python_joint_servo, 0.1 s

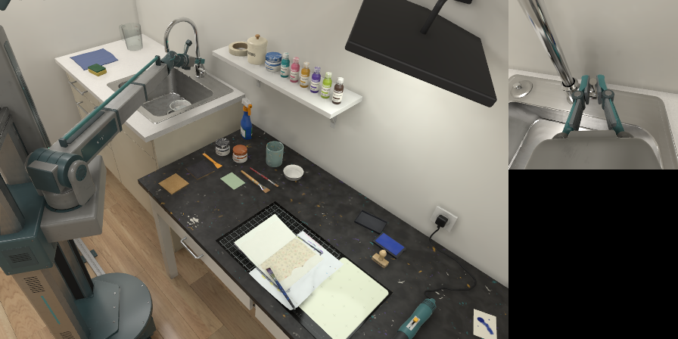R joints -61 89 214 216 -45 -29 -132, 642 916 279, 72 60 -36, 65 -76 2, 11. Torso joints 650. Base. Camera 443 -1090 1222, 19 73 -66, 97 -24 2
arm.servo_j([-1.068, 1.549, 0.214, 0.216, -0.783, -0.498, -2.306])
arm.gripper.move(0.011)
torso.move(0.650)
base.move(0.000, 0.000, 0.000)

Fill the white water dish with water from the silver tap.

arm.servo_j([-1.070, 1.551, 0.213, 0.214, -0.765, -0.513, -2.331])
arm.gripper.move(0.000)
